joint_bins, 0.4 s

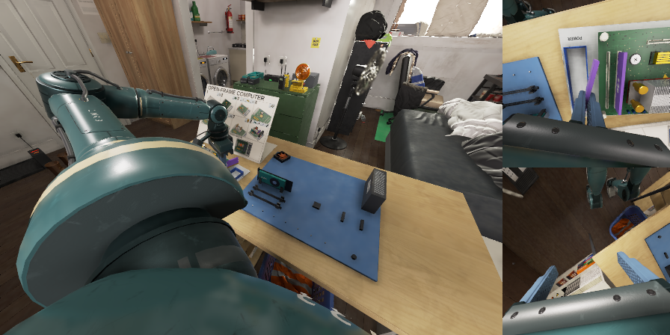R joints 113 67 -81 123 -65 109 -119, 329 -268 295, 1 1 -100, 0 100 1, 110. L joints 57 111 -75 108 97 -71 -2, 259 557 87, 0 -1 -100, -1 100 -1, 5. Torso joints 379. Base. Head 57 40. Camera 76 71 497, 42 64 -64, 84 -54 0

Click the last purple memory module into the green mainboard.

128 128 128 128 128 128 128 255 124 130 118 104 136 137 149 1 128 128 128 128 128 128
